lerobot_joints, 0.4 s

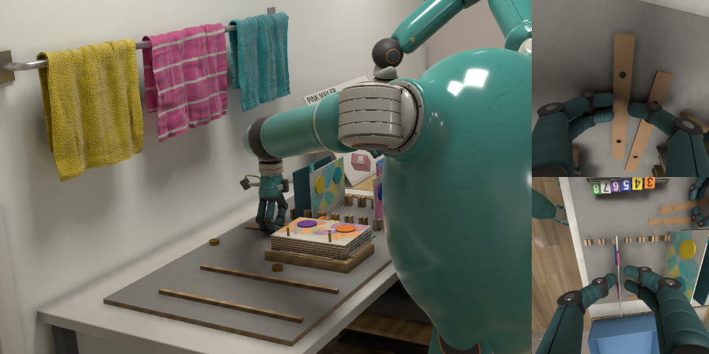R joints 133 60 -126 120 -67 50 -135, 400 -158 198, 8 4 -100, 93 35 9, 9, tips 0 -14 145, 12 13 147, -12 12 146. L joints 83 17 -73 42 -100 78 -20, 579 48 12, 1 1 -100, 47 -88 0, 15, tips 0 17 129, 12 -15 130, -12 -15 130. Torso joints 484. Base. Camera -927 1153 655, 78 -57 -26, -60 -80 -7
{"right_j1.pos": 133.4, "right_j2.pos": 60.1, "right_j3.pos": -125.9, "right_j4.pos": 119.5, "right_j5.pos": -67.5, "right_j6.pos": 50.5, "right_j7.pos": -134.6, "right_grip.pos": 7, "right_thumb_x.pos": 0.0, "right_thumb_y.pos": -13.7, "right_thumb_z.pos": 145.5, "right_index_x.pos": 11.5, "right_index_y.pos": 12.8, "right_index_z.pos": 146.5, "right_middle_x.pos": -11.5, "right_middle_y.pos": 12.4, "right_middle_z.pos": 146.2, "left_j1.pos": 82.9, "left_j2.pos": 16.6, "left_j3.pos": -73.4, "left_j4.pos": 41.9, "left_j5.pos": -100.0, "left_j6.pos": 78.4, "left_j7.pos": -20.5, "left_grip.pos": 12, "left_thumb_x.pos": 0.0, "left_thumb_y.pos": 17.2, "left_thumb_z.pos": 128.7, "left_index_x.pos": 11.5, "left_index_y.pos": -15.2, "left_index_z.pos": 129.9, "left_middle_x.pos": -11.5, "left_middle_y.pos": -15.1, "left_middle_z.pos": 129.9, "t1.pos": 483.7, "forward.pos": 0.0, "left.pos": 0.0, "turn_left.pos": 0.0}

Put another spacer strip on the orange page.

{"right_j1.pos": 133.4, "right_j2.pos": 60.2, "right_j3.pos": -125.9, "right_j4.pos": 119.5, "right_j5.pos": -67.5, "right_j6.pos": 50.5, "right_j7.pos": -134.5, "right_grip.pos": 8, "right_thumb_x.pos": 0.0, "right_thumb_y.pos": -13.5, "right_thumb_z.pos": 145.7, "right_index_x.pos": 11.5, "right_index_y.pos": 13.2, "right_index_z.pos": 146.7, "right_middle_x.pos": -11.5, "right_middle_y.pos": 12.3, "right_middle_z.pos": 145.8, "left_j1.pos": 84.8, "left_j2.pos": 27.7, "left_j3.pos": -72.1, "left_j4.pos": 63.4, "left_j5.pos": -98.4, "left_j6.pos": 84.6, "left_j7.pos": -10.3, "left_grip.pos": 0, "left_thumb_x.pos": 0.0, "left_thumb_y.pos": 12.6, "left_thumb_z.pos": 127.1, "left_index_x.pos": 11.5, "left_index_y.pos": -11.5, "left_index_z.pos": 129.3, "left_middle_x.pos": -11.5, "left_middle_y.pos": -11.5, "left_middle_z.pos": 129.3, "t1.pos": 483.8, "forward.pos": -0.1, "left.pos": -0.2, "turn_left.pos": 0.0}
